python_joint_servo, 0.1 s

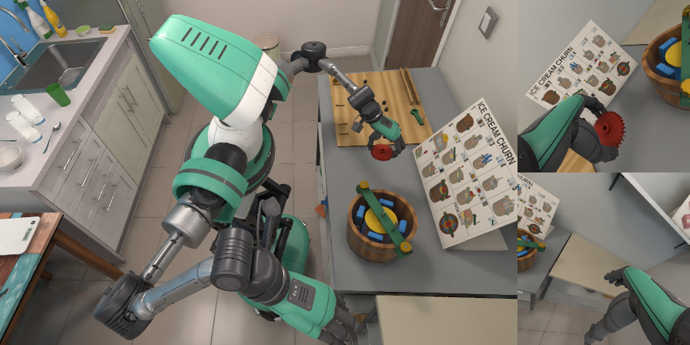R joints 74 101 -22 114 -78 94 -160, 348 -414 431, 0 0 -100, 100 -1 0, 96, tips 15 -12 123, 21 106 124, 4 106 125, -13 107 122, -28 104 102. L joints 64 70 -58 130 55 -75 51, 457 208 168, 1 1 -100, -99 12 -1, 62, tips 15 -7 124, 23 -84 126, 6 -84 125, -10 -43 56, -22 -42 51. Torso joints 269. Base. Camera 368 -540 1004, -29 53 -80, 94 32 -13
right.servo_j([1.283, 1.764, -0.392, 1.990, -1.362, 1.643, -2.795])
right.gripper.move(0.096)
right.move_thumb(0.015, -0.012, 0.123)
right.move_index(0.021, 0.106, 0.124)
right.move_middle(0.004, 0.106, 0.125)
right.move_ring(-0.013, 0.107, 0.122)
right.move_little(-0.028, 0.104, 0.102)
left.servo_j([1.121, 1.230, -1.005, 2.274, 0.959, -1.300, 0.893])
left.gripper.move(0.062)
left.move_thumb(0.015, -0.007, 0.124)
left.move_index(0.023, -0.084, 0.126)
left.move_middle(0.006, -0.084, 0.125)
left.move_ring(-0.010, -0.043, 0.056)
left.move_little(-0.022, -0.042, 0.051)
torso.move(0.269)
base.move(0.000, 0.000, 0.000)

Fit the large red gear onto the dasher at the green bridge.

right.servo_j([1.285, 1.770, -0.400, 1.992, -1.358, 1.636, -2.797])
left.servo_j([1.205, 1.011, -1.066, 2.253, 0.837, -1.556, 1.147])
left.gripper.move(0.047)
left.move_thumb(0.015, -0.022, 0.124)
left.move_index(0.023, -0.077, 0.125)
left.move_middle(0.006, -0.077, 0.124)
left.move_ring(-0.011, -0.043, 0.055)
left.move_little(-0.022, -0.042, 0.050)
